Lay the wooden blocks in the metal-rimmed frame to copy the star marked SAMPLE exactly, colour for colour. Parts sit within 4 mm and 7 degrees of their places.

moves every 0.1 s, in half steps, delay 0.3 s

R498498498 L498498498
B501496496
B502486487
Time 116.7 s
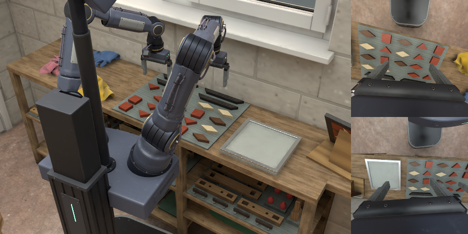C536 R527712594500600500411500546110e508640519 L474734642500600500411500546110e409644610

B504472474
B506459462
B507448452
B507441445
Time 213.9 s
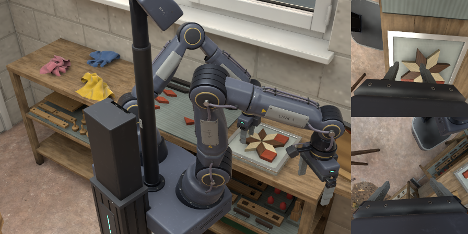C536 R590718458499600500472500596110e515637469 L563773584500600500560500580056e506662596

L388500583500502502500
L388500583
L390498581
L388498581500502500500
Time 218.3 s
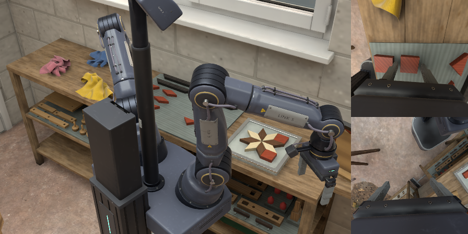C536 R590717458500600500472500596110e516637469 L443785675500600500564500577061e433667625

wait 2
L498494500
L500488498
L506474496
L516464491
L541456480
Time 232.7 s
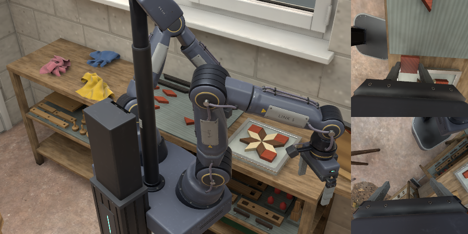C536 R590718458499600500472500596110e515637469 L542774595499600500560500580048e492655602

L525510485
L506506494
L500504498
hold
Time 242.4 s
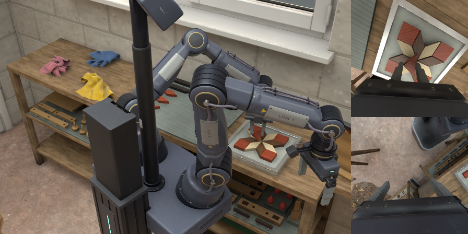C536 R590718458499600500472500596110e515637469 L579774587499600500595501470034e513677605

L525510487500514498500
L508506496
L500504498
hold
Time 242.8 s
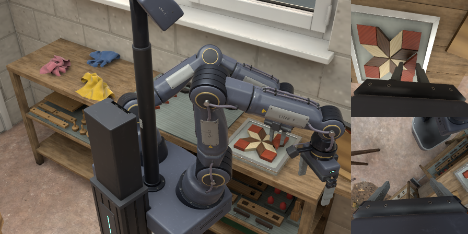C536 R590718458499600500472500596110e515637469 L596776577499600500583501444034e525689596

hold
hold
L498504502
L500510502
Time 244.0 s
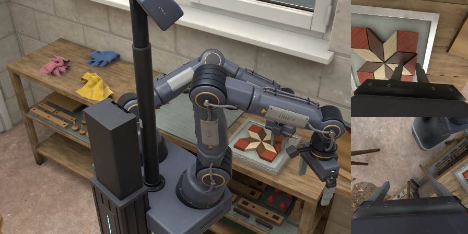C536 R590718458499600500472500596110e515637469 L596781577500600500581500442034e526692595

L498500500500500500505
hold
L498498500
hold
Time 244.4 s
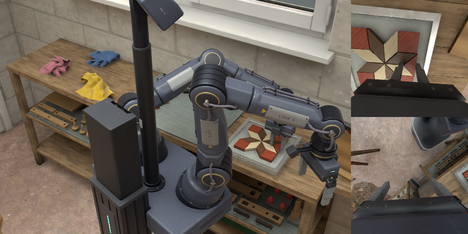C536 R590718458499600500472500596110e515637469 L596782578500600500581500442034e526692596

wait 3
L498496500
L496490500
L492480504500498500500
L482472509500494500508
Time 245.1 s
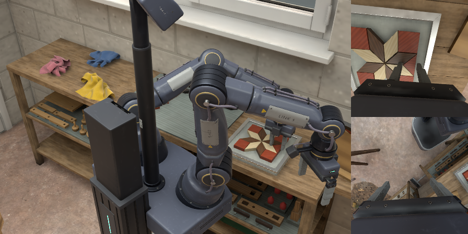C536 R590718458499600500472500596110e515637469 L596782578500600500581500442039e526692596

L459466524500484500500
L430468541500476500500
L403476560500466500500
L387486567498460500500
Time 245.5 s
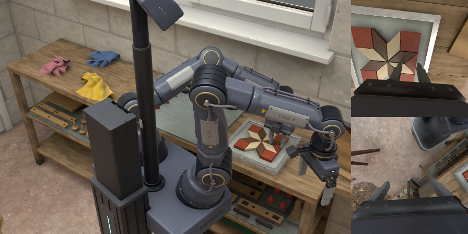C536 R590718458499600500472500596110e515637469 L595778578500600500582500443039e525689597

L381494571498456500500
L375498575500454500500e408448548
L379498573500456502500
L377498575500456502500
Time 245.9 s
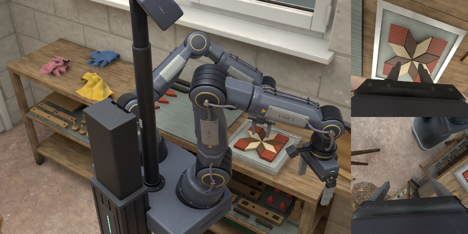C536 R590718458499600500472500596110e515637469 L577774589500600500593500463047e511676607

L377498575500454502500
L377500573500456500500
L377500573500456500500
L379498573500456502500
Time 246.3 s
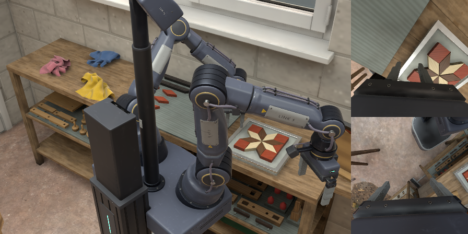C536 R590718458499600500472500596110e516637469 L552773605500600500600500495047e491665615

L379498575500456502500
L377498575500456500500
L377500573500456500500
L377500573500454502500
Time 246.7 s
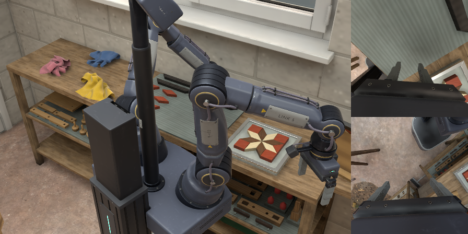C536 R590718458499600500472500596110e516637469 L526773620500600500596500527047e472658617

L379498573500454502500
L379498573500456500500
L377500575502456500500
L385502571502458500500
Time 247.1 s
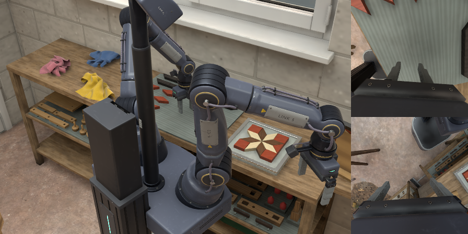C536 R590717458499600500472500596110e516637469 L501774635500600500583500556047e456654616

L397506562500462502500
L416510548500470502500
L447514530500480500500
L471514515500490500500
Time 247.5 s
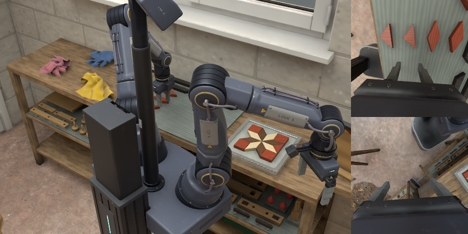C536 R590717458499600500472500596110e516637469 L476774651501600500561500580047e444654614

L490510506
hold
hold
hold
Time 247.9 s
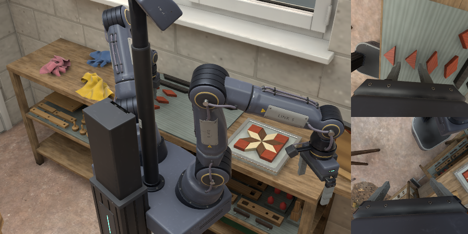C536 R590717458499600500472500596110e516637469 L463777658500600499547500588047e441656616

hold
hold
L502500498
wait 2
L500498498
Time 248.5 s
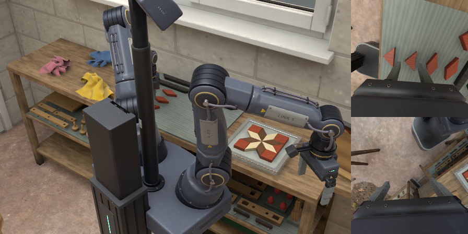C536 R590717458500600500472500596110e516637469 L463777658500600499547501588047e441656617

hold
L500500498
L500510498
L500520498
L498528500
L498530500
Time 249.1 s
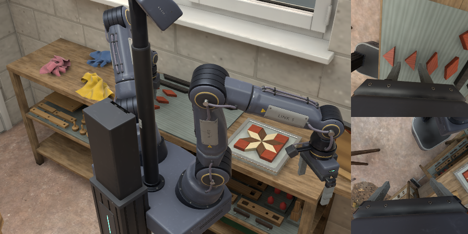C536 R590717458500600500472500596110e516637469 L464777658500600499547500588047e441656617

L498522500
L500512500
L500504498
hold
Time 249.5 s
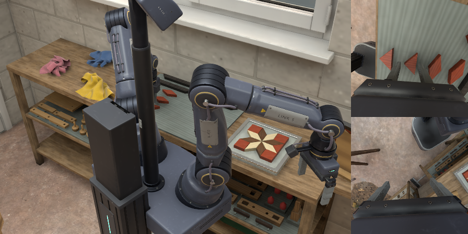C536 R590717458500600500472500596110e516637469 L464783658500600499547501588047e442659620

hold
L500498500502500500483
hold
L500498498500500500500
hold
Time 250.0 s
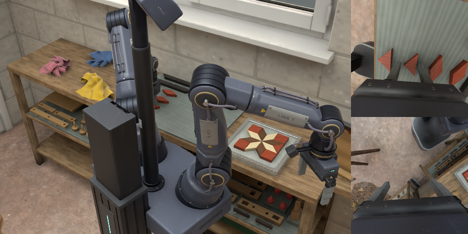C536 R590717458500600500472500596110e516637469 L464785658500600499547501588047e442660621

hold
L498500500
hold
hold
L500498498500500500493
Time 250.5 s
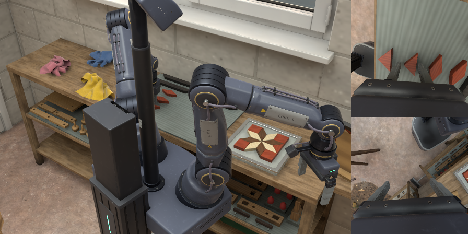C536 R590717458500600500472500596110e516637469 L464784658500600500547500588047e443660621

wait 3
L498496500
L500490498
L506476496500498500500
L515462489500494500500
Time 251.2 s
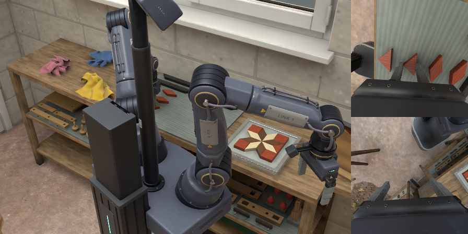C536 R590717458499600500472500596110e516637469 L464784658500600500547500588034e443660621

L537456476500484500500
L564458461500474500500
L590468446500464500500
L605482439500458500500
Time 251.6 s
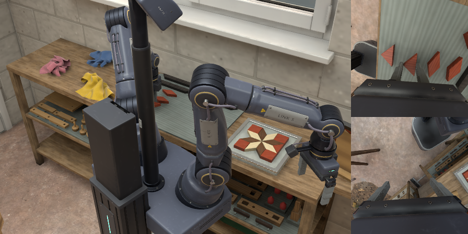C536 R590717458500600500472500596110e516637469 L466779657500600500544500590034e443657618

L613494433500454500500
L613498433500454500500
L613500433500454500500
L615500431500454498500
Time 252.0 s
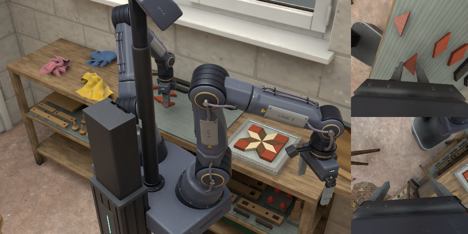C536 R590717458500600500472500596110e515637469 L485774646500600500519500598034e450652613

L613498433500454498500
L613498431500452498500
L617498429500452500500
L615500431500454500500
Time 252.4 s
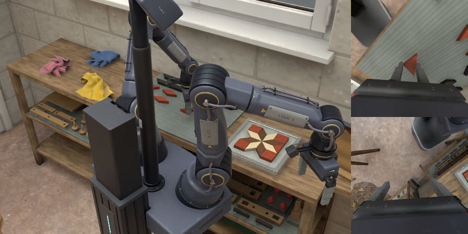C536 R590718458500600500472500596110e515637469 L509774632500600500486500599034e466652611

L615500433498452498500
L615498431498452498500
L615498431500452498500
L609502435500456500500
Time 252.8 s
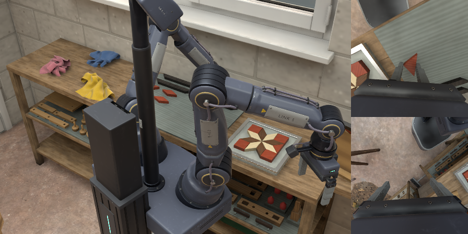C536 R590718458500600500472500596110e515637469 L534774618499600500454499589034e485653605

L595506444500462500500
L576510453500468498500
L547510470500480498500
L525510485500490498500
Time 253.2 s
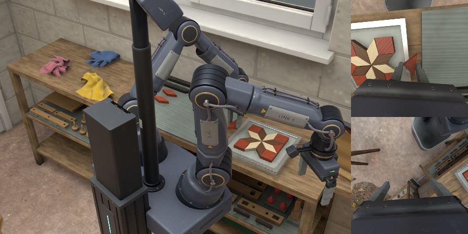C536 R590718458500600500472500596110e515637469 L558774604499600500427500569034e502658594

L508508496500496498500
hold
hold
hold
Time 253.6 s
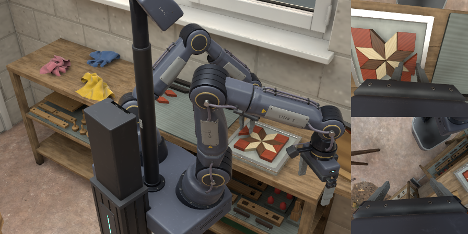C536 R590718458499600500472500596110e515637469 L567776598500600500419500559034e511663588

hold
hold
L494498502
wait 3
L500506500
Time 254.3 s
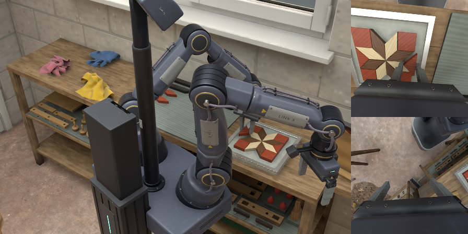C536 R590718458499600500472500596110e515637469 L567777598500600500419500558034e511663588

L500512500
L500516500
L500514500
L500512498
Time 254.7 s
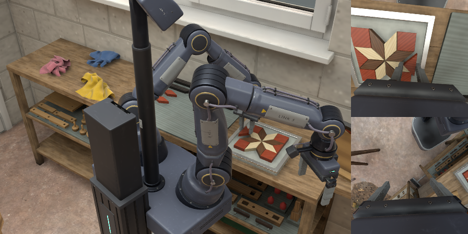C536 R590718458499600500472500596110e515637469 L567778598500600500419500558034e511664588

L502508498
L502506496
L502504496
hold
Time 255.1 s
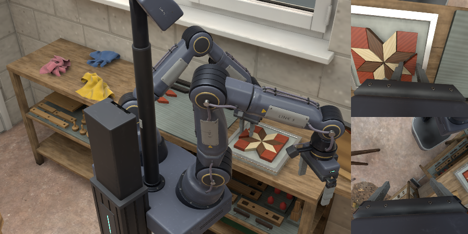C536 R590718458499600500472500596110e515637469 L567781598500600500419500558034e513666589

L500500500500500500510
L500500500500500500505
hold
hold
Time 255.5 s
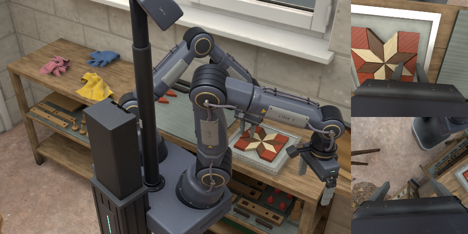C536 R590718458499600500472500596110e515637469 L568782598500600500419500558034e514667588

hold
hold
hold
hold
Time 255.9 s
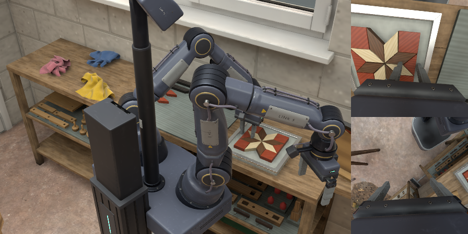C536 R590718458499600500472500596110e515637469 L568782597500600500419500558039e515667588

L496496500
L496490502
L492480504500498500500
L482470507500492500508
L455466516500482500500
L425468529500472500500
L398476542500460500500
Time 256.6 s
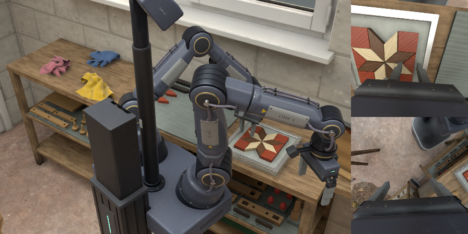C536 R590718458499600500472500596110e515637469 L567779598500600500418500557039e513666588

L380486551500452500500
L370494552500448500500
L370498552500448500500
L366498552500448500500
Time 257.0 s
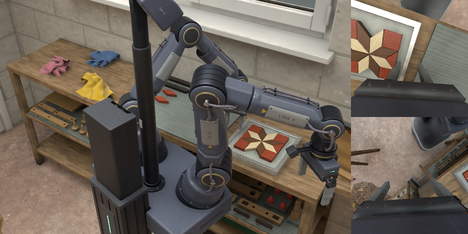C536 R590718458499600500472500596110e515637469 L551774605500600500407500537047e504657589

L368500552500448502500
L368500552500448502500
L368500554500448500500
L372498552500448500500
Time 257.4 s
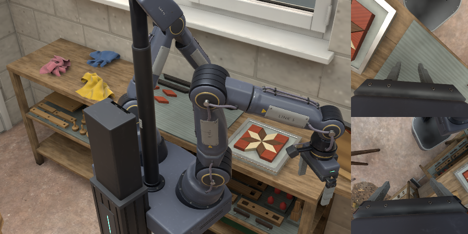C536 R590718458499600500472500596110e516637469 L524773616501600500400501500047e489649593

L368498552500448502500
L372498550500450502500
L370500552500448500500
L370502554502448500500
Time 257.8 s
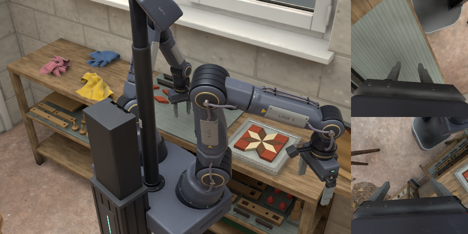C536 R590717458499600500472500596110e516637469 L497773627501600500407501463047e475646598

L374502553502450502500
L390506545500456502500
L410512536500464502500
L443514524500478500500
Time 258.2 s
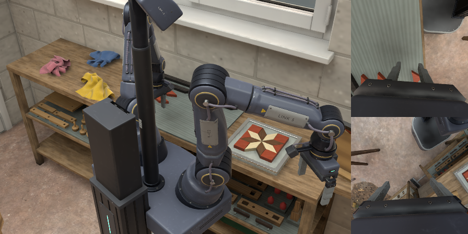C536 R590717458499600500472500596110e516637469 L470774638501600500427501431047e462645602

L470512511500488500500
L488510503
hold
hold
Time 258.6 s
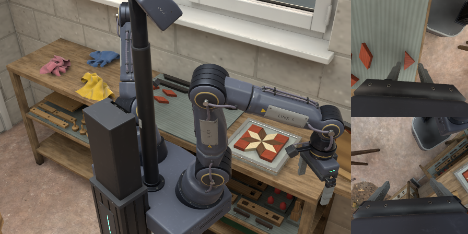C536 R590717458499600500472500596110e516637469 L454776644501600500444500417047e456648607

hold
L500500498
hold
L500506498
L502514498
L502524498
